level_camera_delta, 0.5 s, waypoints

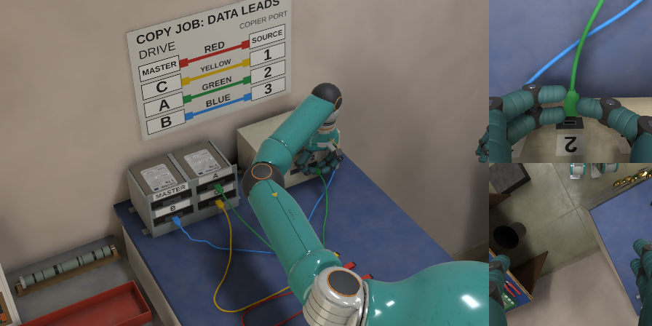R 517 966 1210, 0 100 0, -100 0 -4, 126, tips 0 -75 146, 12 74 147, -12 74 147. L 141 1250 1502, -7 100 4, -91 -4 -42, 8, tips 0 14 129, 12 -12 130, -12 -12 130. Base. Camera 1290, -2 63 78, 100 4 0

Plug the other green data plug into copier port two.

L497500505500500500492t500488493i500511494m500510495 B500500500
